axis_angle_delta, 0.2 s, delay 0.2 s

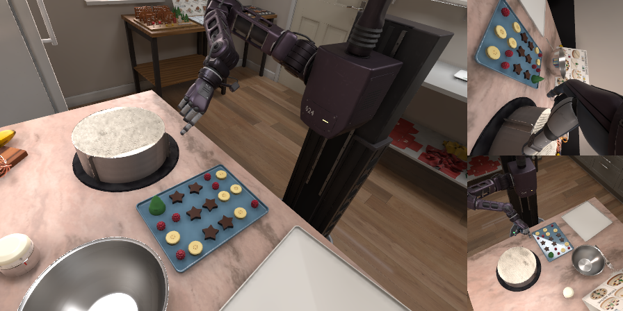R 470 -159 139, 49 -31 -82, 54 84 0, 61, tips 13 -11 103, 13 89 104, 5 36 63, -8 33 56, -18 33 50. Base. Camera 705 366 527, -47 -59 -66, -83 54 11

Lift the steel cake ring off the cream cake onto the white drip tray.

position: 0.7 -0.3 -1.8; rotation: 0.52 0.82 -0.23 2.2; gripper: 3.4; thumb: 0.0 1.9 0.2; index: 0.0 -2.0 0.2; middle: 0.0 0.0 0.0; ring: 0.0 0.1 0.0; little: 0.0 0.0 0.0
base: 0.0 0.0 0.0
